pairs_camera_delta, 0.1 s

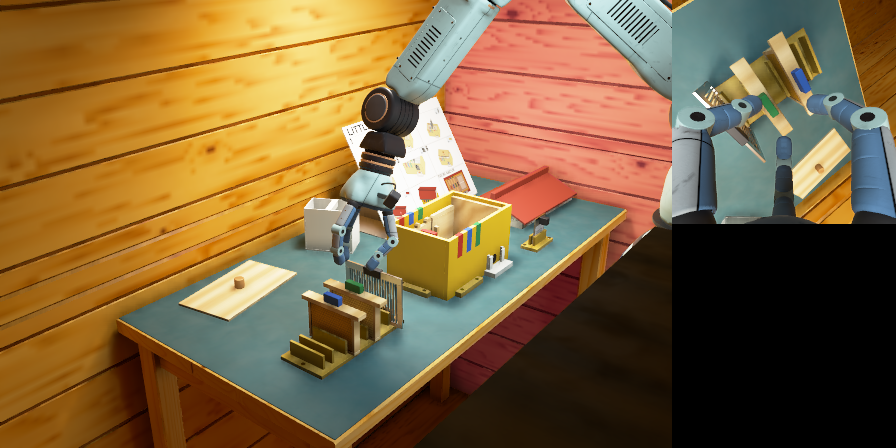R 28 57 1187, -25 97 8, -96 -26 12, 50, tips 0 -33 146, 29 17 147, -29 17 147. Base. Camera 663, -3 -92 -39

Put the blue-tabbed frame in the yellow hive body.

position x=-21 y=+13 z=-23 rotation rx=-7.5 ry=-1.9 rz=+5.1 grip=-1 thumb thumb_x=+0 thumb_y=+0 thumb_z=+0 index index_x=+0 index_y=+0 index_z=+0 middle middle_x=+0 middle_y=+0 middle_z=-1
